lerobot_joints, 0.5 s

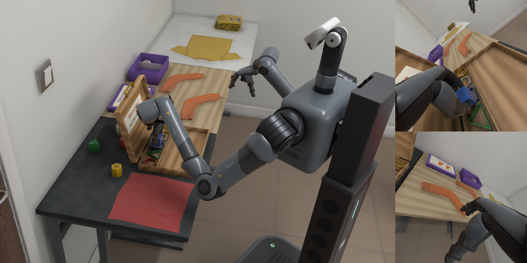R joints 11 23 -6 131 16 -102 22, 512 -251 135, 0 0 -100, 100 0 0, 96, tips 17 -13 122, 29 106 123, 6 107 125, -13 40 67. L joints 23 26 -2 103 54 -90 -33, 592 222 74, 3 -1 -100, -56 83 -3, 31, tips 17 -22 123, 26 -70 125, 6 -70 124, -13 -42 57. Torso joints 586. Base. Camera -396 1210 1102, 50 -64 -58, -76 -65 5
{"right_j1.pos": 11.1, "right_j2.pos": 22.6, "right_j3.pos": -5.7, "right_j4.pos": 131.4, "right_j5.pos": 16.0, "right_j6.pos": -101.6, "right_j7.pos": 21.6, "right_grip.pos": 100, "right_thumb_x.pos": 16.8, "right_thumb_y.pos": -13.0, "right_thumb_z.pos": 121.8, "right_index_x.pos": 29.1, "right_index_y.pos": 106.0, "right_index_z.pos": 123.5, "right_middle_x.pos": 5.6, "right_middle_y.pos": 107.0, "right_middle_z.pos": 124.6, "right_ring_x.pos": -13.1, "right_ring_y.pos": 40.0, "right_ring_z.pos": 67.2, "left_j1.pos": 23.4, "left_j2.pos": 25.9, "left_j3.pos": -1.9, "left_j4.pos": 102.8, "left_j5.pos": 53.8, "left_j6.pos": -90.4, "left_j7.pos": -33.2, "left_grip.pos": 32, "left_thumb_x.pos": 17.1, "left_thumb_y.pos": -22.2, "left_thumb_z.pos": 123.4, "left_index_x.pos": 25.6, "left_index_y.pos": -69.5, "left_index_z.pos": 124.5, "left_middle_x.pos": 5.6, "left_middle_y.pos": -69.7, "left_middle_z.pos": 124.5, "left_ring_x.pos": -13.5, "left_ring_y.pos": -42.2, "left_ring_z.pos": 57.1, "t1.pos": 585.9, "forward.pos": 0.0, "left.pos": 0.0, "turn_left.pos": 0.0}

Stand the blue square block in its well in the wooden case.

{"right_j1.pos": 11.1, "right_j2.pos": 22.6, "right_j3.pos": -5.6, "right_j4.pos": 131.4, "right_j5.pos": 16.1, "right_j6.pos": -101.6, "right_j7.pos": 21.6, "right_grip.pos": 100, "right_thumb_x.pos": 16.8, "right_thumb_y.pos": -12.7, "right_thumb_z.pos": 121.9, "right_index_x.pos": 29.1, "right_index_y.pos": 105.9, "right_index_z.pos": 123.5, "right_middle_x.pos": 5.6, "right_middle_y.pos": 107.0, "right_middle_z.pos": 124.6, "right_ring_x.pos": -13.0, "right_ring_y.pos": 40.0, "right_ring_z.pos": 67.6, "left_j1.pos": 26.1, "left_j2.pos": 25.5, "left_j3.pos": -3.8, "left_j4.pos": 98.6, "left_j5.pos": 55.3, "left_j6.pos": -89.7, "left_j7.pos": -36.7, "left_grip.pos": 17, "left_thumb_x.pos": 18.0, "left_thumb_y.pos": -37.4, "left_thumb_z.pos": 120.1, "left_index_x.pos": 24.7, "left_index_y.pos": -61.2, "left_index_z.pos": 122.5, "left_middle_x.pos": 5.6, "left_middle_y.pos": -62.4, "left_middle_z.pos": 122.3, "left_ring_x.pos": -13.2, "left_ring_y.pos": -41.4, "left_ring_z.pos": 57.5, "t1.pos": 585.9, "forward.pos": 0.0, "left.pos": 0.0, "turn_left.pos": 0.0}
